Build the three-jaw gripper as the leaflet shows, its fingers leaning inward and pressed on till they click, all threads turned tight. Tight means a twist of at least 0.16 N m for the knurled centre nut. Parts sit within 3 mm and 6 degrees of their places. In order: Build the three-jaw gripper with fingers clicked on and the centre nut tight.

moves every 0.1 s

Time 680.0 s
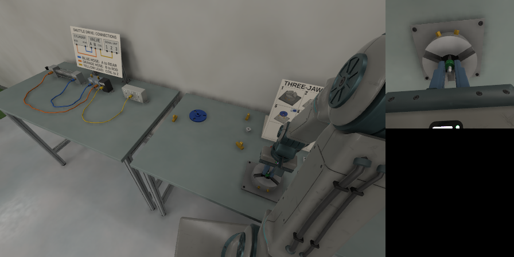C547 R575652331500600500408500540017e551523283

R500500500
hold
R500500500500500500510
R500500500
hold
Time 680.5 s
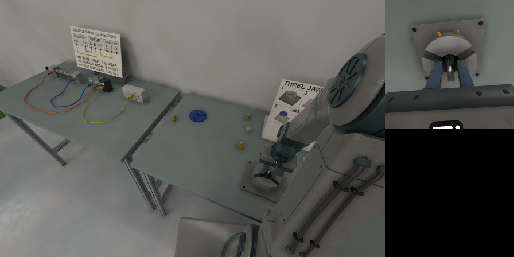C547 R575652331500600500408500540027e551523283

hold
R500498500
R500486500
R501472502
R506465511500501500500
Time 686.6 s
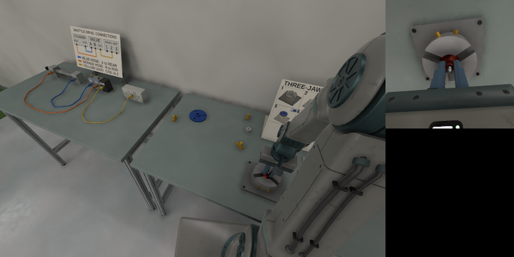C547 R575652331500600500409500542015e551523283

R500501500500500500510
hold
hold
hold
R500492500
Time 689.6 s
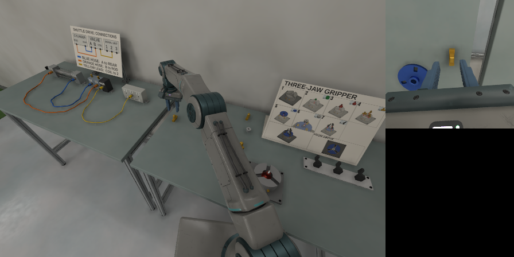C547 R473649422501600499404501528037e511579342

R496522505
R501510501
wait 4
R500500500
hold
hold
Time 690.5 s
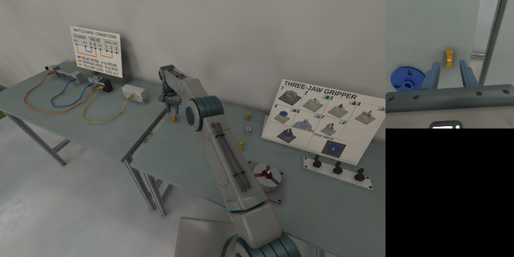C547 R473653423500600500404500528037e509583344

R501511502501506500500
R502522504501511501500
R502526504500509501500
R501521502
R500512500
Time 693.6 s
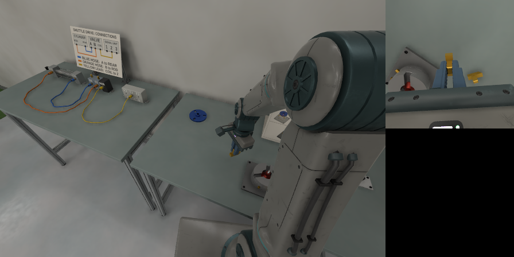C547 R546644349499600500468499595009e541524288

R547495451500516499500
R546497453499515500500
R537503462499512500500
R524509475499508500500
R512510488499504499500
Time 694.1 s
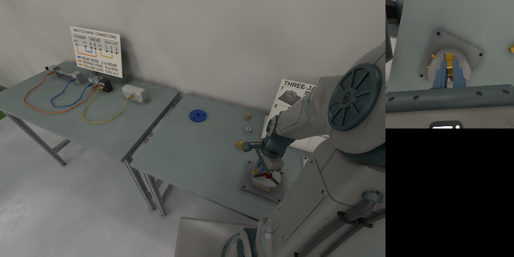C547 R564645330499600500488500599009e545521274

hold
R501501499
hold
hold
R501501501
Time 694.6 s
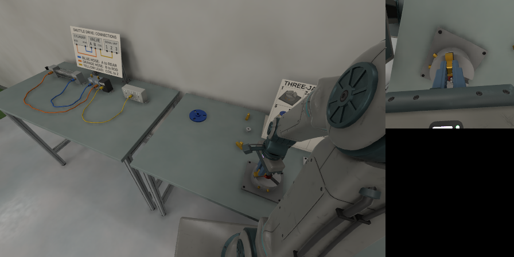C547 R565646329500600500489500599009e545521275

R501503501
R501505501
R500505500
R500505500
R500505500
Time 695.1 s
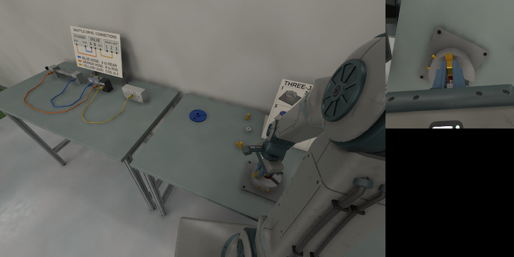C547 R565649330500600500489500599009e545521278

R500505500
R500505500
R500505500
R500505500
R500504500
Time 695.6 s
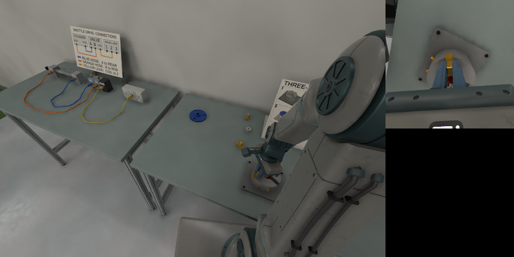C547 R565651330500600500489500599009e546522280

hold
hold
R500500500
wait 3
R500500500500500500510
hold
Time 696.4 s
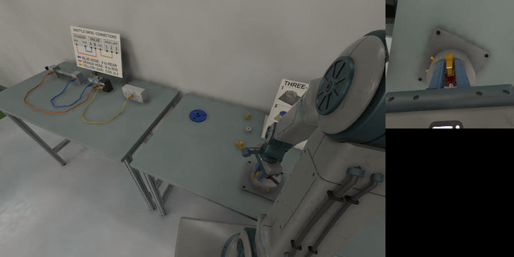C547 R565651330500600500489500599019e546522281

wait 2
R500498500
R500487500
R500472502501502500500
R499460513501509500503
R497456528500519500508
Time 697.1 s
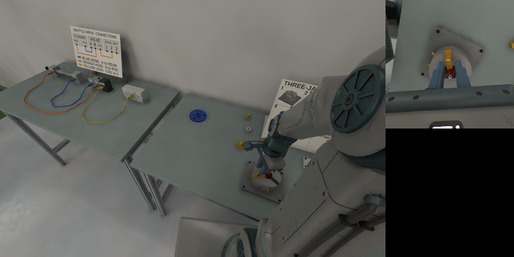C547 R565641332500600501494499600022e545520272

R495470548499531500500
R493488562499541500505
R492505569500545501500
R492515569500545500504
R493528560501541500500
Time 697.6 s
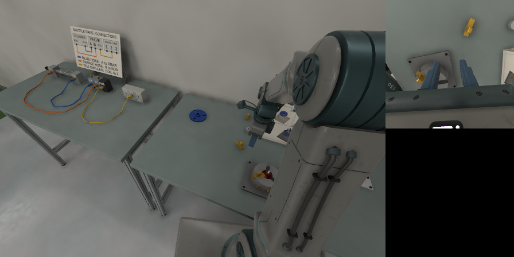C547 R561636361500600500558500581036e543525292

R494540551501534500500
R497542532501522500500
R499535515501510500500
R500521504501503500500
hold
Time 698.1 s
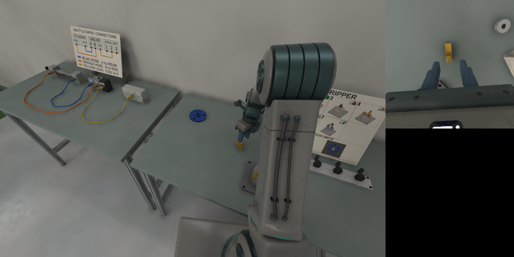C547 R560653376500600500582500557036e541536313

hold
hold
R499511499
R498522499
R498526499
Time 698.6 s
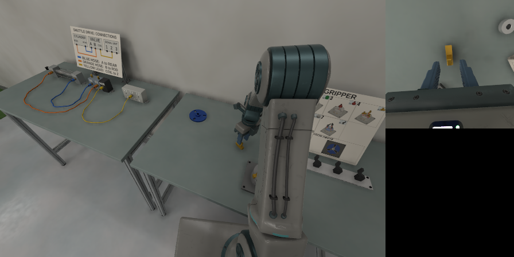C547 R559658376500600500582500557036e541537315

R500521500
R500512500
hold
hold
R500499499500500500464
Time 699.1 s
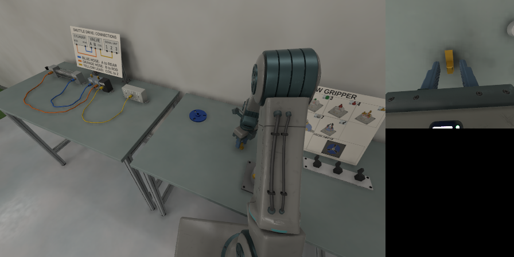C547 R559663376500600500582500557036e541540318

hold
R500500500
hold
hold
hold
R501486499500498500500
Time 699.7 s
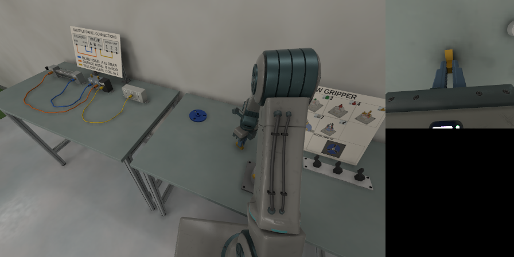C547 R559663376500600500582500557009e541540318

R502472497500494500500
R506460489500482500500
R511459480500468500500
R514469474500458500500
R515481471500453500500
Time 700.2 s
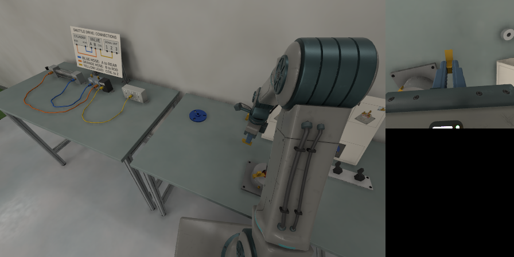C547 R564646367500600501546499589009e545530304

R515491471499451500500
R515495471499451500500
R515496471500451500500
R516496472500451500500
R516496472500451500500
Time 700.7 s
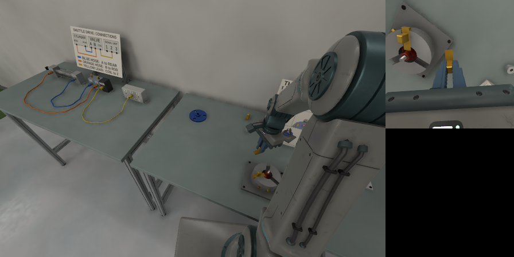C547 R572643353500600501461499592009e550525291

R515497471500452500500
R515498472500453500500
R514500474499456500500
R510507481499468500500
R505512489500481500500
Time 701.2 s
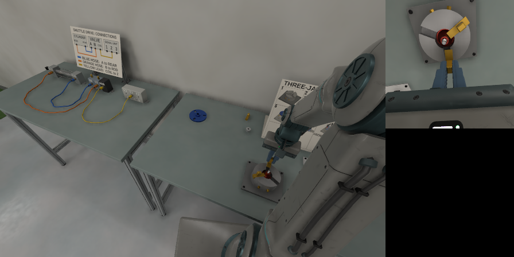C547 R578644340500600500410500544009e552523283

R502509495500491500500
R501503499
hold
hold
R500501500
R500503500
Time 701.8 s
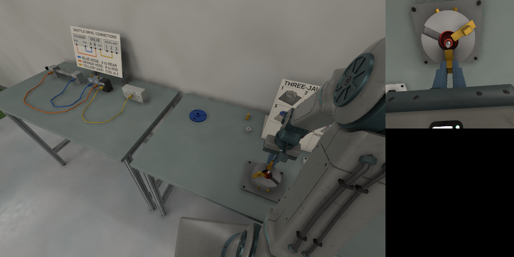C547 R579646340500600500408500540009e553523284

R500505501
R500505501
R500505500
R500505499
R500505500
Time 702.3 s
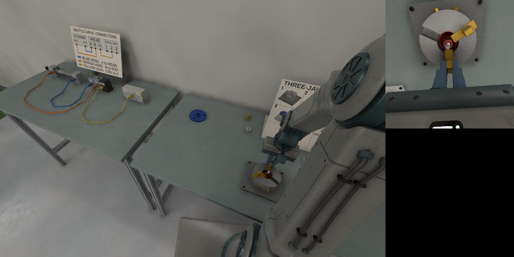C547 R579649340500600500408500540009e554524286

R500505500
R500505500
R500505500
R500504500
hold
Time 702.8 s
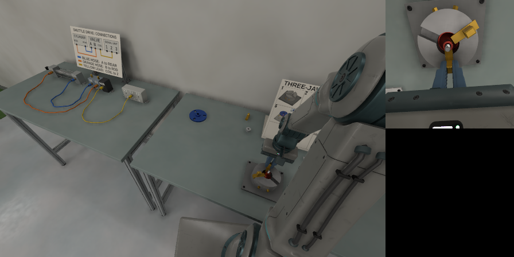C547 R579651340500600500408500540009e555525288

R500500500
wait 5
R500500500500500500510
hold
hold
hold
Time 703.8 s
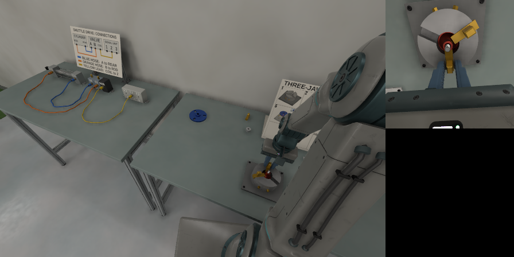C547 R579651340500600500408500540019e555525288

R500497500
R500485500
R500471501
R500459503
R500457510500501500503
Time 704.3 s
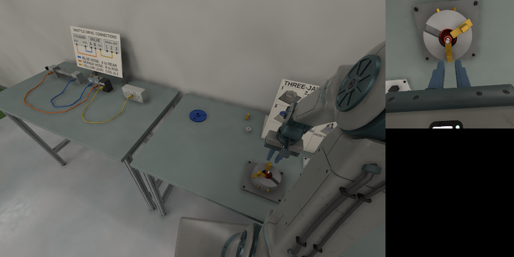C547 R579638341500600501408500540019e552522281

R500465530
R500477549
R501489562499500500500
R501495566500500500505
R500499566
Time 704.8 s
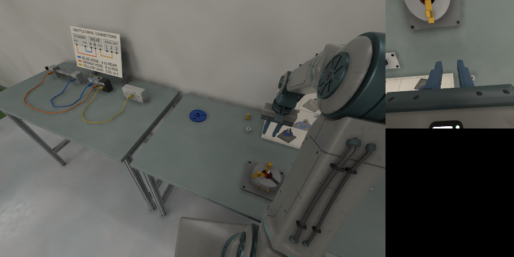C547 R579629368500600500409500541027e554526292

R500500566
R501501567
R501502567500501499505
R500504567
R500508566
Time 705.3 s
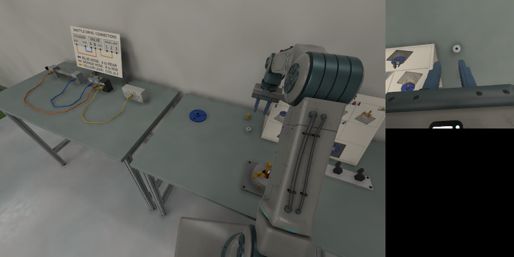C547 R579630402500600499409501542032e559542318

R501516564501500500500
R501525560501500500504
R500538549
R500546536
R501542520
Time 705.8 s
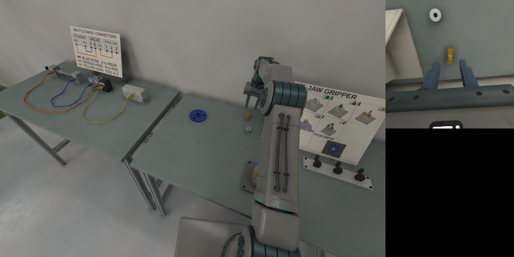C547 R579647426500600499409500542036e561569341

R501531509
R501516502
hold
hold
hold
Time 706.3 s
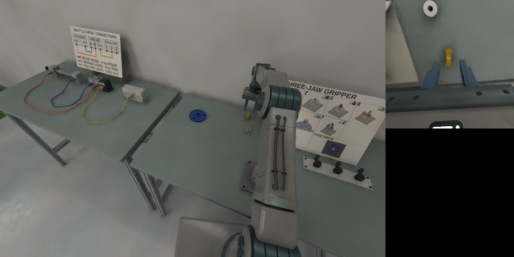C547 R579653428500600500409500542036e562575343

R502510500500507500500
R503521500500514500500
R502526500500511500500
R501522499
R500513499500501500500
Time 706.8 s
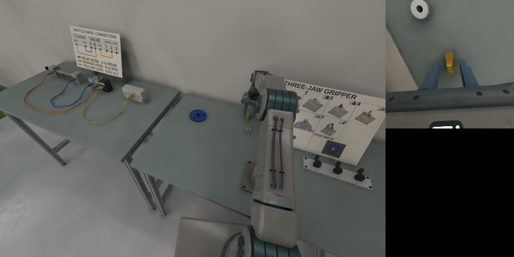C547 R580663428500600500415500553036e562578345

hold
hold
R500500500501500500464
hold
hold
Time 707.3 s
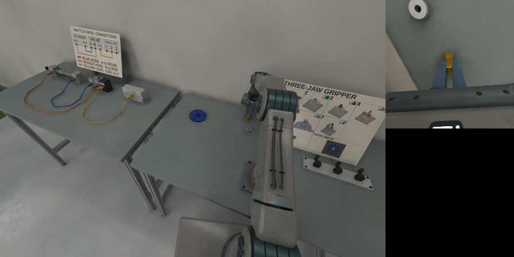C547 R580663428500600501416500554009e562578345

hold
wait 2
R500485499
R500469497500499500500
R500451490500496500500
R500444480499494500500
